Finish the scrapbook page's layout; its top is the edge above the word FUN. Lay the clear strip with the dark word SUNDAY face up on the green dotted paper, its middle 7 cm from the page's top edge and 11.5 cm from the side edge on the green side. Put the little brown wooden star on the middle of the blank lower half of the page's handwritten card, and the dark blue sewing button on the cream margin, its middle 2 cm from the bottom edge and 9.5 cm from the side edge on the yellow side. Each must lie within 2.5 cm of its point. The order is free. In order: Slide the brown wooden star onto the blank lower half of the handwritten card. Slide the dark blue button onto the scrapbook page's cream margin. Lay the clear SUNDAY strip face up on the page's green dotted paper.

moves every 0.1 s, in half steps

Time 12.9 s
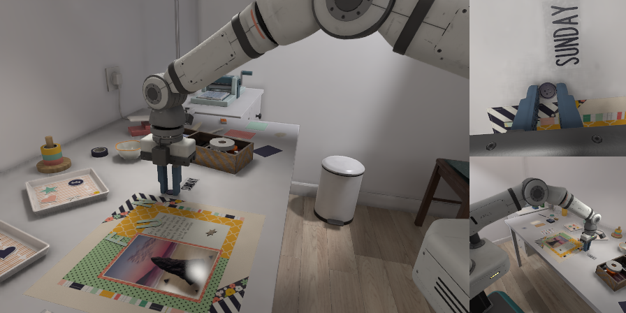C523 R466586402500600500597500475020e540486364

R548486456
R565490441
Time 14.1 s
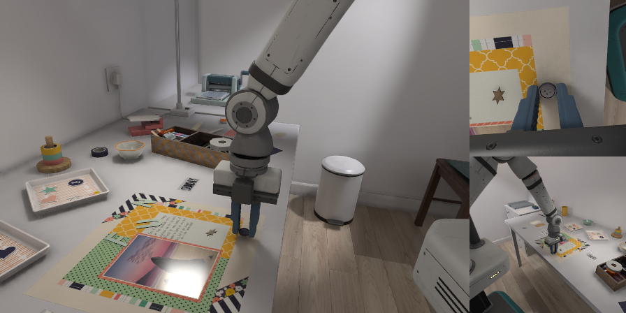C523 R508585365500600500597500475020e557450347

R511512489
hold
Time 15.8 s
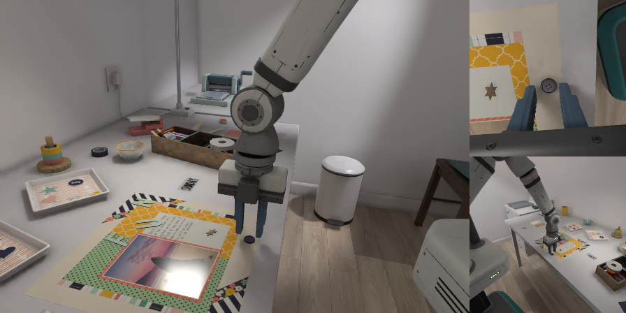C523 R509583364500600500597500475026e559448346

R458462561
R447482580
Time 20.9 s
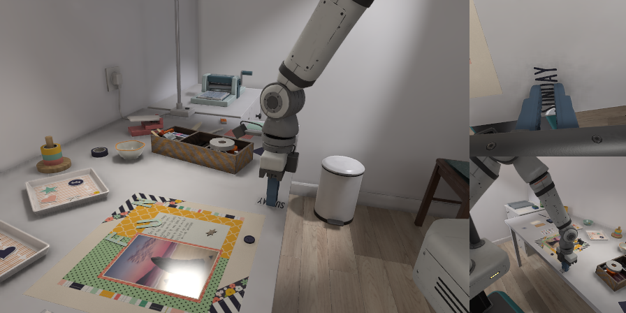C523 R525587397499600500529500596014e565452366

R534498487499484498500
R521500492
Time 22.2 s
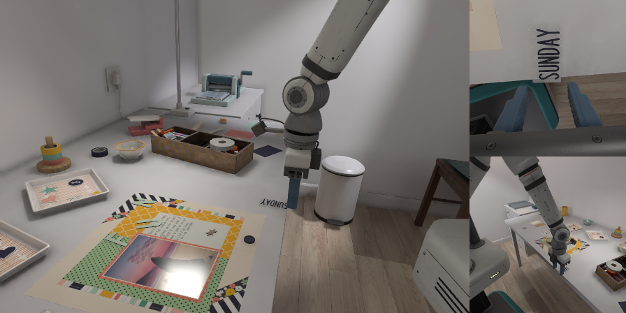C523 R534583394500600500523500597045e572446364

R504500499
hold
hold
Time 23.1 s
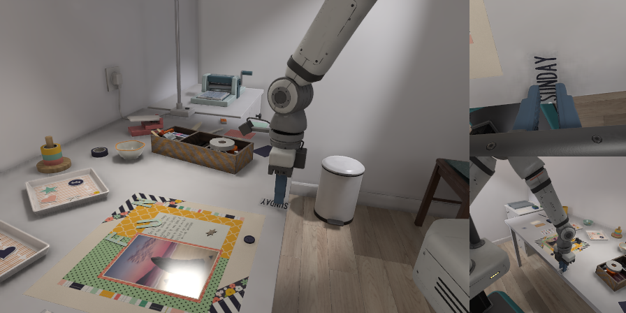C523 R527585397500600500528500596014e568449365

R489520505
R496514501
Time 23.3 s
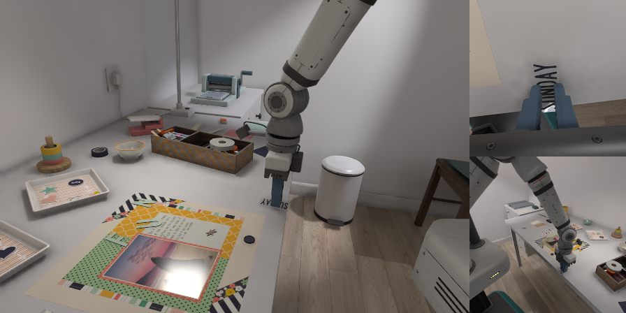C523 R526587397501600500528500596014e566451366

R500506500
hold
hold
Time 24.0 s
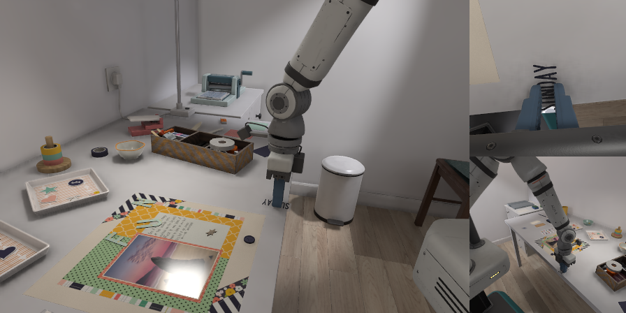C523 R527587397500600500525500597014e567451366

R517502493500492500500
R512502497
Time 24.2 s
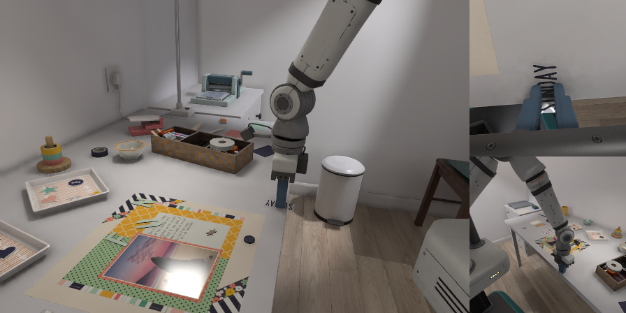C523 R529587396500600500522500597014e568450366

R506502498500498500500
R504502499
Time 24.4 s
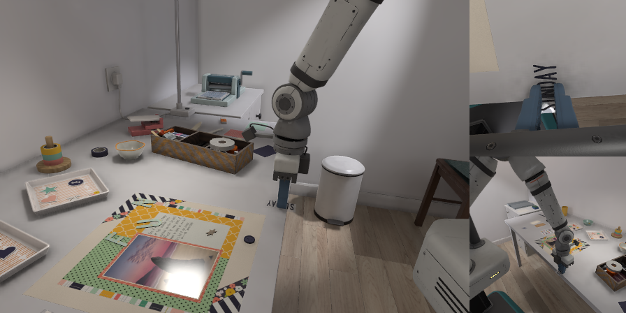C523 R529587396499600500522500598014e568450366

hold
hold
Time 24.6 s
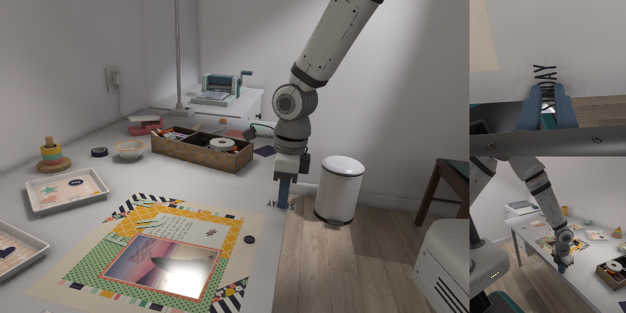C523 R529587396499600500521500598014e568450366

hold
R504496499499500498531
R506488498
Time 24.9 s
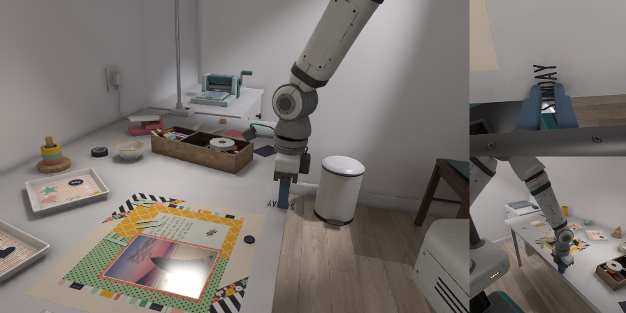C523 R530587396500600500521500598014e568449366

R517482493
R528484490500502500500
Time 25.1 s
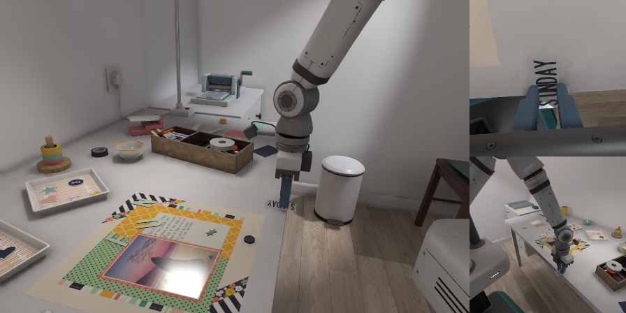C523 R531585395500600500521500598024e569448365

R528488490
R521494492500502500500
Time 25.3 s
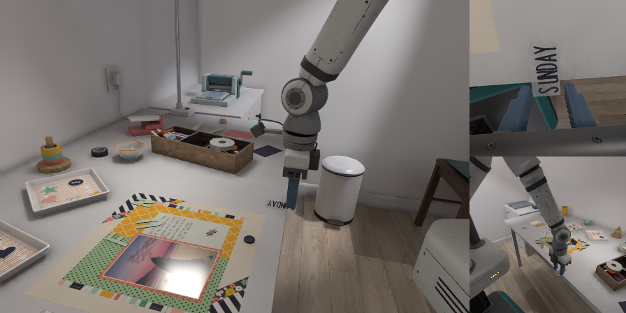C523 R534584394500600500522500597042e571446364

hold
hold
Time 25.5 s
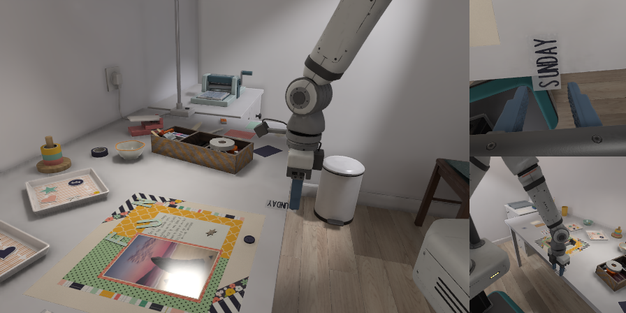C523 R535584394500600500523500597045e572445364

R500500500
hold
R500502500
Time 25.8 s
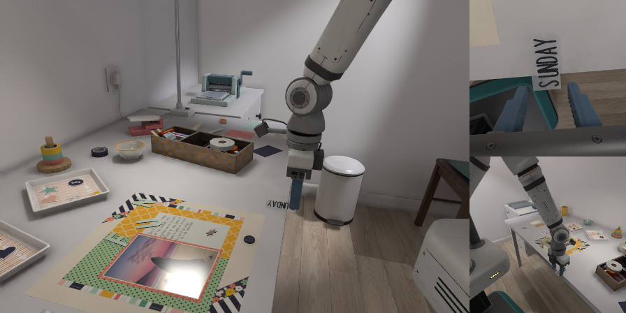C523 R536584394500600500523500597045e572445364

R500510500
R498518501
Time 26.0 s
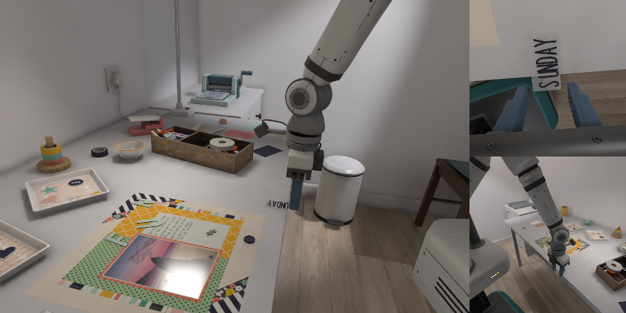C523 R536585394500600500523500597045e572446364

R498520499
R498518499
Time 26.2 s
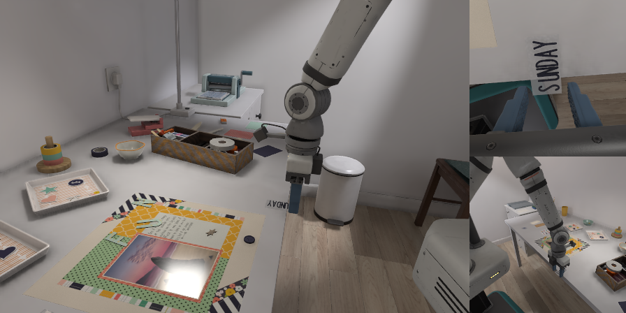C523 R535587394500600500523500597045e570447365

R500510500
hold
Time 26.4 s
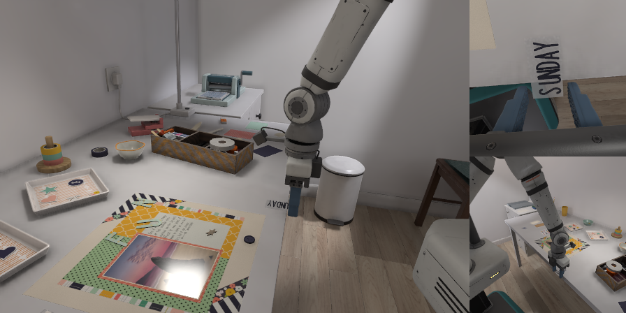C523 R535588394500600500523500597045e570448366

hold
hold
R500500500500500500497
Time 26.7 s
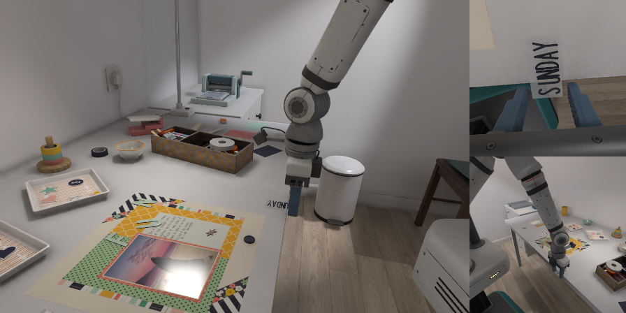C523 R535588394500600500523500597045e570448366

R500500500500500500496
hold
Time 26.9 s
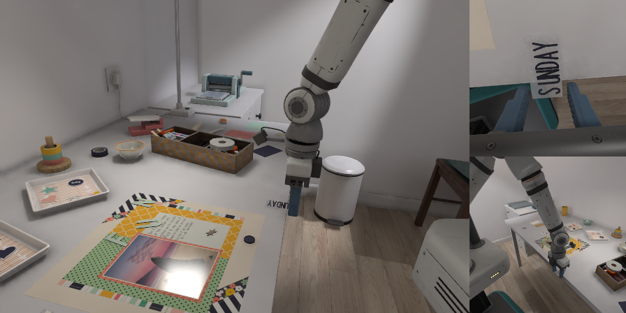C523 R535588394500600500523500597041e570448366

R500500500500500500497
hold
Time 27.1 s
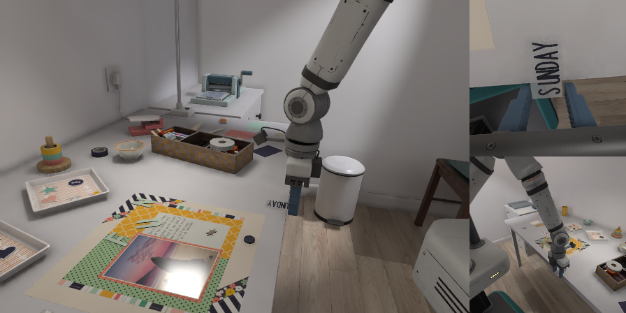C523 R535588394500600500523500597038e570448366

R500500500500500500497
hold
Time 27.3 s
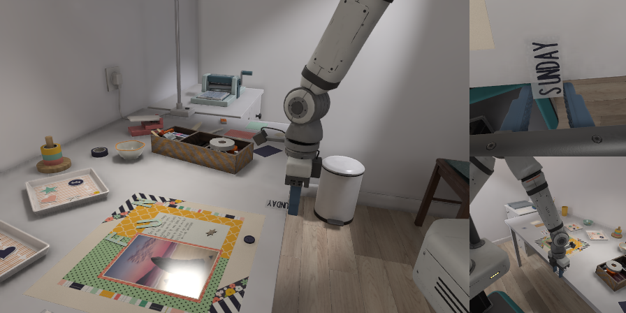C523 R535588394500600500523500597035e570448366

R500500500500500500497
hold
hold
R500500500500500500496
R500500500500500500508
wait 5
R500492500
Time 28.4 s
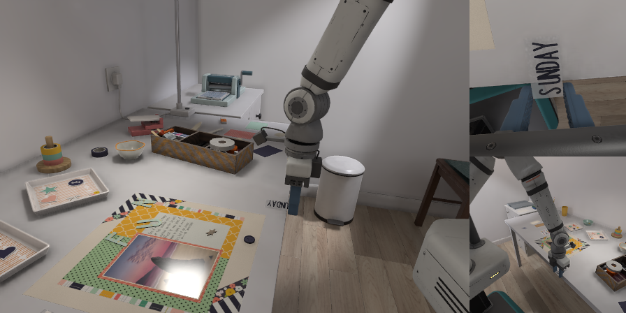C523 R535588394500600500523500597035e570448366

R499482498
R490470492
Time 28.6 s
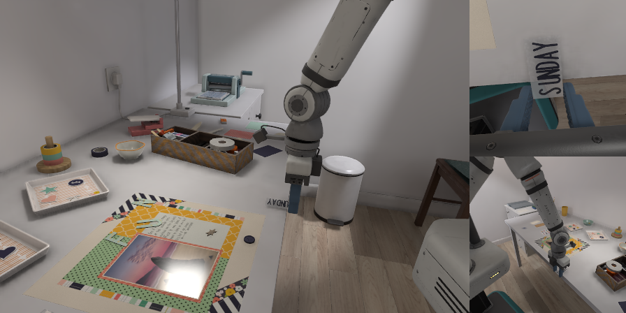C523 R535587394500600500523500597035e570447365

R476462486500502500500
R450466474500514500500
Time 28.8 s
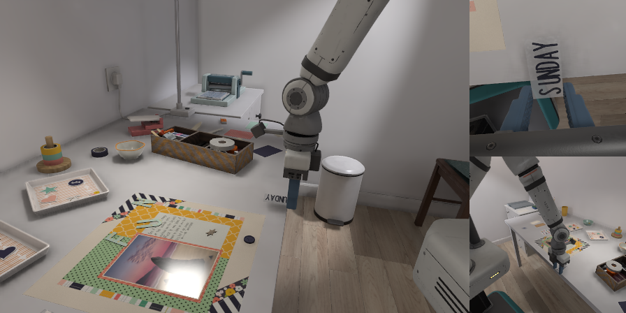C523 R533583392500600500523500597035e571445362

R433476464500524500500
R430490461500532500500
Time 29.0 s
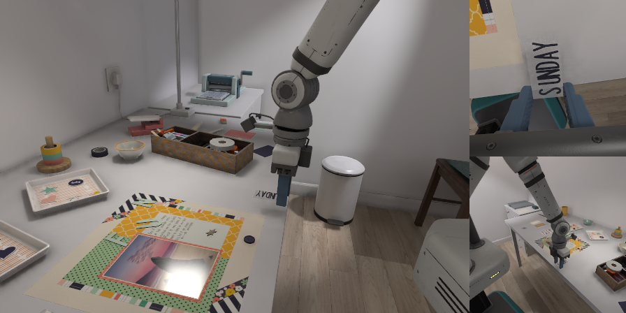C523 R526580389500600500532500595035e569445359

R437498465500536500500
R442500468500538500500
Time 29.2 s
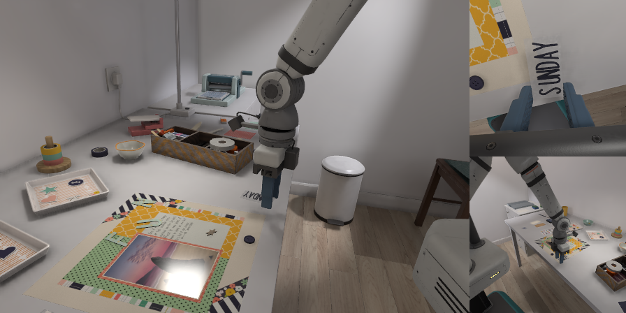C523 R519580385500600500544500590035e566446356

R442500468500538500500
R442500468501538502500
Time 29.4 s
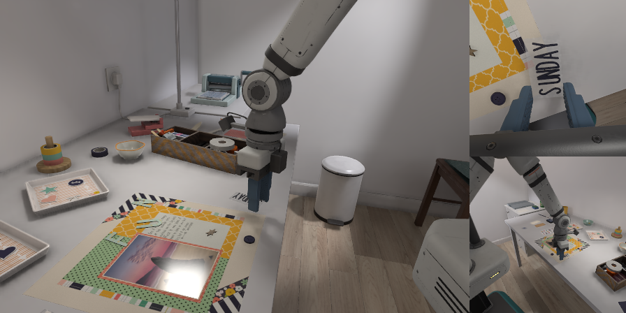C523 R513579381501600500556499583035e563448354

R442500470501538502500
R442500470500538500500
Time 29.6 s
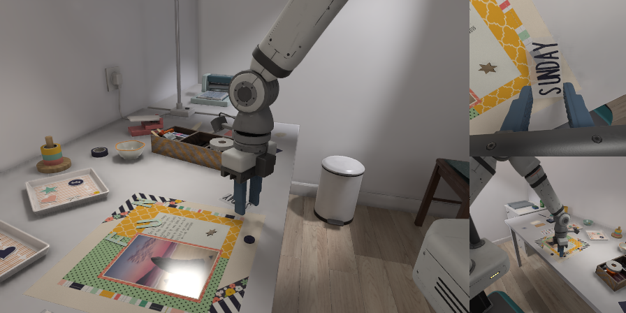C523 R507580378500600500567500574035e560449352

R442500468500538500500
R442500468500538500500
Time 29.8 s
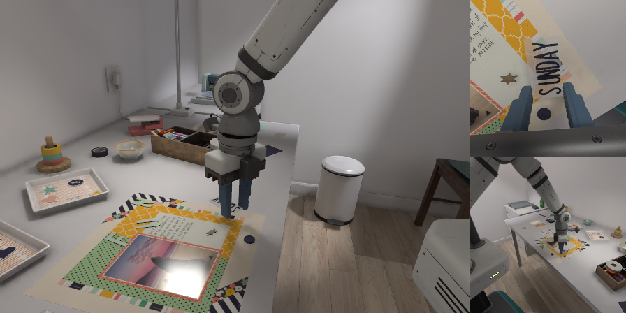C523 R501580374501600500576499564035e557451350

R442500468501538502500
R442500470501538502500
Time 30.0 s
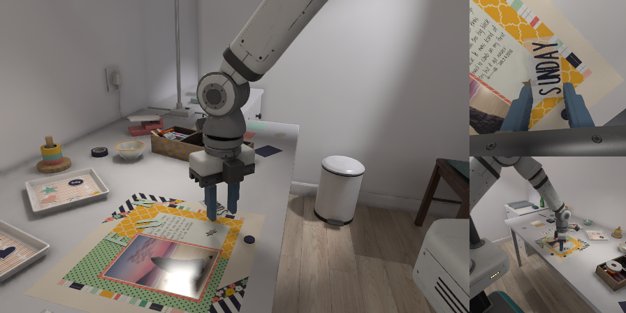C523 R495580371500600500585499553035e554453348

R442500468500538500500
R442500468500538500500
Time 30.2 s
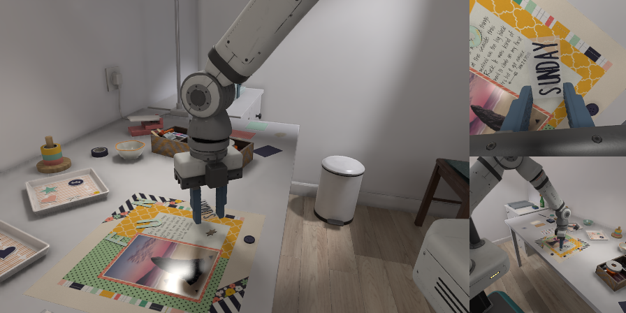C523 R489580368501600500591499541035e551456346

R442500468500538500500
R444500469501538502500
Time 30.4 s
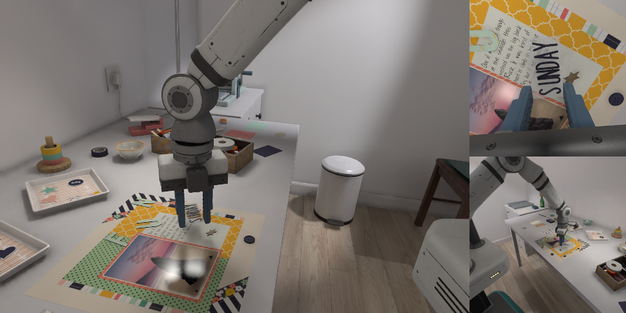C523 R483580364501600500596499528035e548459344

R442500470501538502500
R442500468500538500500
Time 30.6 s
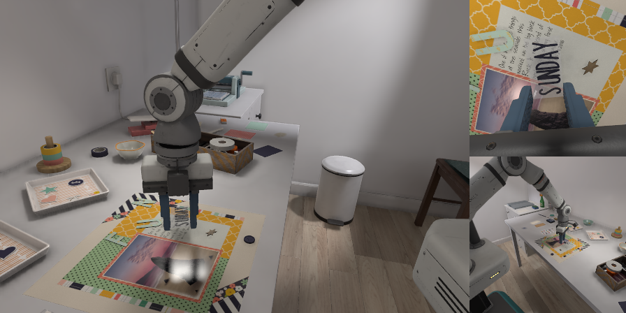C523 R478580362500600500598500517035e545461342

R442500468500538500500
R439500466501538502500
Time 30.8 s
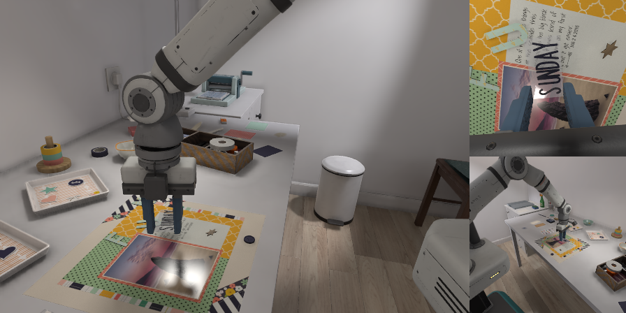C523 R472580358501600500600499504035e542465340

R437502467501536502500
R427506459500530500500
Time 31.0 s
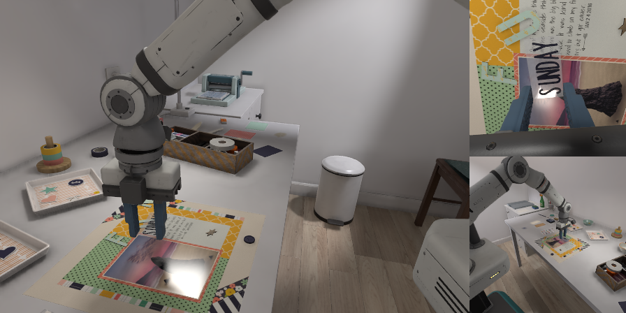C523 R464580354500600500599500487035e539469338

R420512457500524500500
R432522462501514502500
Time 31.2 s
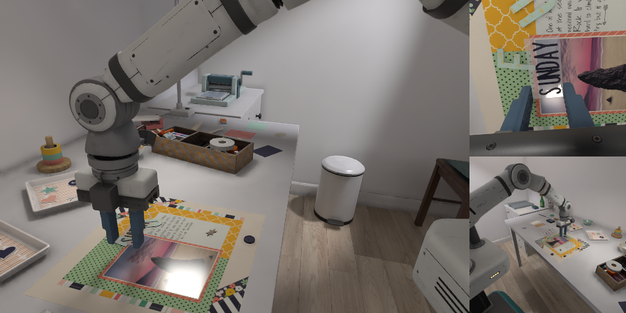C523 R456581349501600500597499478035e535476336

R454530475
R478528487
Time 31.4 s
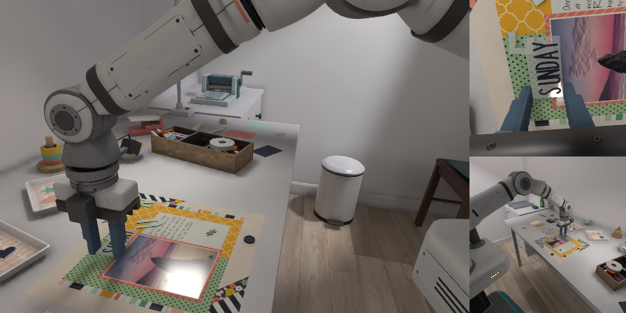C523 R451583346501600500597500475035e532483334

R493522496
hold
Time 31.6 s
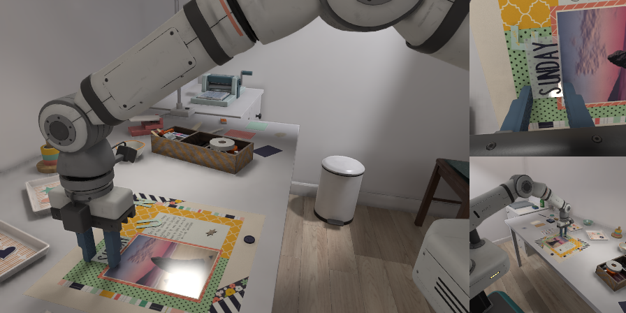C523 R449586345500600500597500475035e531485334

R501502502
hold
